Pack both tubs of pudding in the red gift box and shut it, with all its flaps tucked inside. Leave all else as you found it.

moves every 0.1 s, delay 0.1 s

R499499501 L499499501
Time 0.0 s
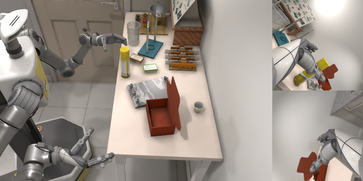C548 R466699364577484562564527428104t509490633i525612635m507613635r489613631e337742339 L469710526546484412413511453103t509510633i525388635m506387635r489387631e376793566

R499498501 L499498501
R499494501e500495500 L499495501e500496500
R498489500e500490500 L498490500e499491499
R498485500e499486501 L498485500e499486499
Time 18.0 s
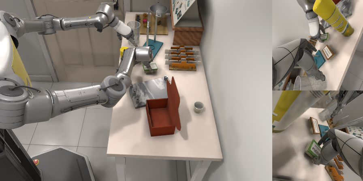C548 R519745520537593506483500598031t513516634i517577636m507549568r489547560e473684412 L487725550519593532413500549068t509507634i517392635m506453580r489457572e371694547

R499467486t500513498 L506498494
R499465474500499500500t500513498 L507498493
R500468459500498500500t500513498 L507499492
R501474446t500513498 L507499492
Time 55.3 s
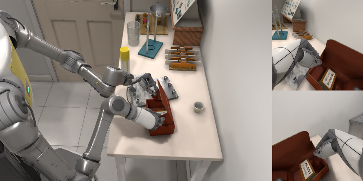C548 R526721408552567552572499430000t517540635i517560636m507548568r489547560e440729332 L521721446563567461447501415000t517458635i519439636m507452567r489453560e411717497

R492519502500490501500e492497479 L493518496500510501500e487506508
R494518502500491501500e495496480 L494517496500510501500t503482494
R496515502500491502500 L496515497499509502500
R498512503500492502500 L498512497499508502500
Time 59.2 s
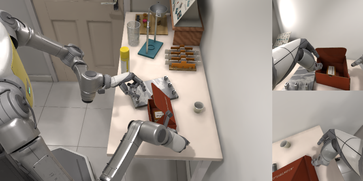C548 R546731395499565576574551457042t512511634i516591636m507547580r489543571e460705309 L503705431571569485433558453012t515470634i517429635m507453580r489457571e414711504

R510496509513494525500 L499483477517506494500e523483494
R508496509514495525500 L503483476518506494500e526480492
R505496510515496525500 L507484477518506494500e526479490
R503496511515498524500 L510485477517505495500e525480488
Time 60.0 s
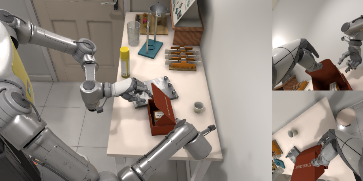C548 R549728403465520592530595491042t512511634i516591636m507547580r489543571e475697322 L510694415580560505440580493012t515470634i517429635m507453580r489457571e433696495

R499498503503500504500 L501497497
L499498500
L498498501500500500500
R498499500
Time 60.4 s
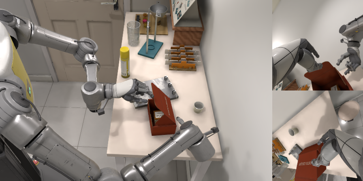C548 R549727403465516592526596494042t512511634i516591636m507547580r489543571e476697324 L511693414580560506441580496012t515470634i517429635m507453580r489457571e434695494

hold
hold
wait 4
R497498504499501499500 L500500502
R495498509499501498500 L503501503500499499500
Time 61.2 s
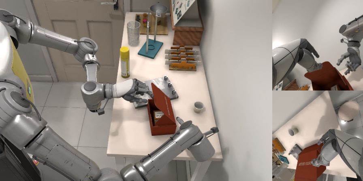C548 R549727404466517592527596493042t512511634i516591636m507547580r489543571e476697324 L512694414580559506441580495012t515470634i517429635m507453580r489457571e434695495

R492499514500501497500 L507505504500498499500
R491500517 L510509504t500498500i499501500
R491500517500500498500 L511513503t501495500i500504500
R491501513 L510514502i500505500e501500498
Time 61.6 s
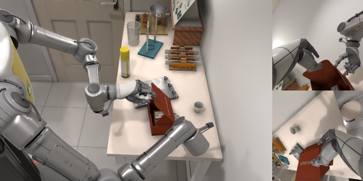C548 R546728411467518592530595492042t512511634i516591636m507547580r489543571e474700325 L516698416580559508441581494008t516467634i516431635m507453580r489457571e433696494

R493501508 L507511501t500499500i500501500e501499498
R495500503 L504506501t501494499i501506499m500500499r500500499e501499498
L501503501t500499500i500501500m499500500r500500501
Lt500496499i500504499r501500500
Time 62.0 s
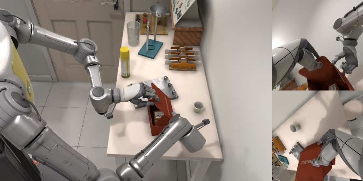C548 R545728412467518593530595492042t512511634i516591636m507547580r489543571e473701325 L519701416580559508441581494002t516463634i517435635m507453580r489457571e433696494

Lt500502500i500499500m500500501r500500501
Lt500500501i500500501
L499498500t500498501i500502501
Li500504500
Lt501494500i501506500
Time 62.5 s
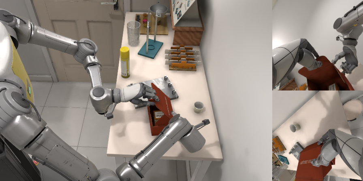C548 R545728412467518592530595492042t512511634i516591636m507547580r489543571e473701325 L519701416580559508441581494000t517461635i517437636m507453580r489457572e433696494

Lt501494500i501506500
Lt501495500i501505500
Lt500498499i500503499
L498500501500500498500t501493497i501509497m500500498r500500498
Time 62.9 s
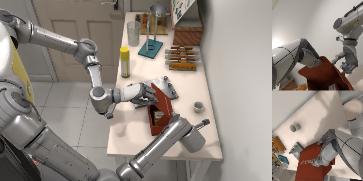C548 R545728412467518592530595492042t512511634i516591636m507547580r489543571e473701325 L519701416580559508441581494000t517457635i518441636m507453580r489457572e433696494

L498501501500500497500t501486494i502515494m500500496r500500497
L497501501501499495500t502483493i503517493r500500497
L497502500501499492500t501484494m500500497r500500497
L496504500501500490500t501484494m500500497r500500497
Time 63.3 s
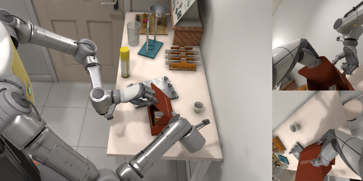C548 R545728412467518592530595492042t512511634i516591636m507547580r489543571e473701325 L518702416584554509446584495000t518456634i518443635m507453577r489456569e433697493

L495507500501501489500t501484494m500500497r500500497
L496509501501500487500t501484494m500500497r500500497
L496511500501500485500t501485494m500500497r500499497e499504494
L496513500501500486500t501485495i503517493m500500497r500499497
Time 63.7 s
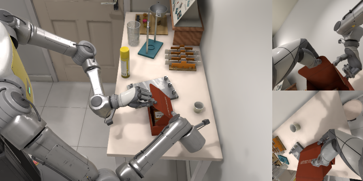C548 R545728412467518593530595492043t512511634i517592636m507547580r489543571e474701325 L517704416593536509465593496000t518455633i518442636m507453572r489456564e431700492

L498515501502500488500t501486495m500500497r500499497
R498499501 L499516501501500491500t500487495m500500497
L501516501500500494500t500487495m500499498r500499498
L503515501t500487495m500499498
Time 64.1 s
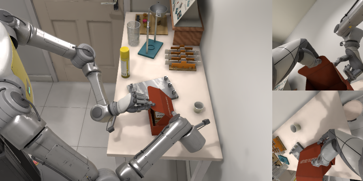C548 R545728412467518593531595492043t512511634i517593636m507547580r489543571e474701325 L516710415597522509479598497000t518455634i518442636m507453569r489455561e430702489

Ri498498500 L503513502t500486495r500498499
R497499501500499499500i498498500 L502513501500500503500t501485494
R496499501499499497500 L500513501500500506500t500488495i502513495
R496500501499498496500i498497500 L499513501499500509500t500495498i501504498r500501500
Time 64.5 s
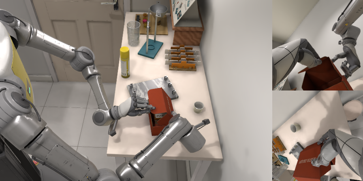C548 R545728412466519592532594492043t512511634i517592636m507547580r489543571e473701324 L517715415597523509477597498000t517457634i518443635m507452568r489453560e429704487

R496500501500497495500i498497499 L499513501499500512500t500498500i500500499e498501503
R496500501500497495500 L500512501499500514500t501497499i500499500e499500505
R495499501499498494500 L501510502499500516500t501496499e498501505
R495499500499498493500 L500509502498499516500i500502499e497501504
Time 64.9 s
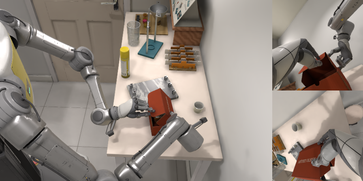C548 R544728412465522591540591493042t512511634i516591635m507547580r489543571e472702323 L516720415592538508462592497002t516463636i517437636m507452568r489454560e427705489

R495499500499497493500 L500508502498499516500t501496498i501503498
R495500500499497494500 L499507501498500516500t500500498i500499498m500501503r500501503
R496499500499498493500 L499506500499500515500t499507498i499492499m500500505r500501506
R496499500499498493500i500499501 L497506500499500513500t498512500i498486500m500503506r500501506
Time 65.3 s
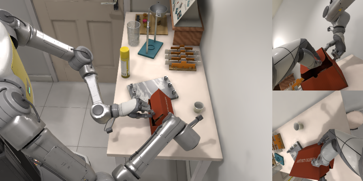C548 R543729412464528589550586493042t512511634i515590635m507547580r489543571e470702322 L516725416579561508440580494002t516462634i517436634m507452571r489455563e426706491

R496500500500498492500 L496505500499500511500i498486500m500501507r500501506
R496501500499498491500i501500501 L495505500499500509500t499506501i499488500m500499504r500501505
R495501501499497490500t499498500i501498500 L495506500499500508500i500491500m500499504r500501504e501499501
R494501501499497489500t500503500i501495500m500500499r500500499 L495508500499500506500i500494501
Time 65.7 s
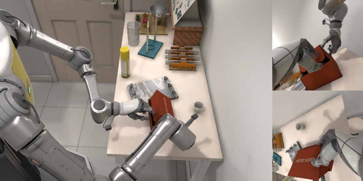C548 R542729412465533588560580494042t512511634i516590636m507547580r489543571e468704320 L514728415571571507430571493017t515472634i516424634m507453577r489456570e426706491

R494501501499497488500t500509499i501490499m500500497r500500497 L495509500m500500502
R494501500499498488500t500513499i501486499m500500496 L492508500500500502500i499498502m500500502
R495501500499498488500t500508499i501492499r500500497 L489505500
R494502501499498489500t500506499i500492499m500500497r500500497 L485501500i500500501
